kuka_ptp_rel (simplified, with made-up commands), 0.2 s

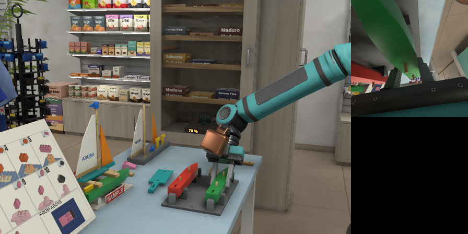R joints 16 -8 131 43 70 -117, 511 20 806, 10 64 -77, -99 15 0, 35. Base. Camera 432 1148 1258, 19 -96 -21, -98 -19 1

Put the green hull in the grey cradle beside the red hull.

PTP_REL {A1 0.06, A2 -0.06, A3 -0.06, A4 0.05, A5 0.17, A6 -0.01}
GRIP(52.3)
